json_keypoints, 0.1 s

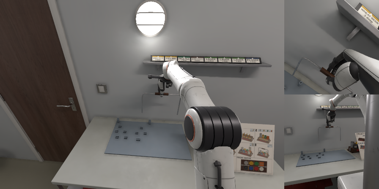R 841 86 348, 15 0 -99, 99 3 15, 14, tips 22 47 176, 33 82 178, 8 82 178, -14 60 80, -31 60 72. Base. Camera 33 164 785, 87 7 -49, 8 -100 0
{"arm": {"points": [823.7, 86.7, 467.2, 824.7, 86.0, 346.0, 858.1, 86.9, 350.9], "thumb": [21.5, 46.9, 176.1], "index": [33.2, 82.1, 177.6], "middle": [8.3, 81.8, 177.7], "ring": [-14.4, 59.9, 79.8], "little": [-31.2, 59.5, 72.1]}, "base": [0.0, 0.0, 0.000]}

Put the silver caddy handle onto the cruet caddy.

{"arm": {"points": [817.6, 32.2, 465.2, 825.0, 31.5, 345.0, 844.8, 32.0, 347.9], "thumb": [24.7, 75.5, 165.4], "index": [30.6, 66.7, 171.9], "middle": [7.7, 67.4, 170.8], "ring": [-14.7, 60.3, 79.6], "little": [-30.6, 59.5, 71.9]}, "base": [0.0, 0.1, 0.000]}
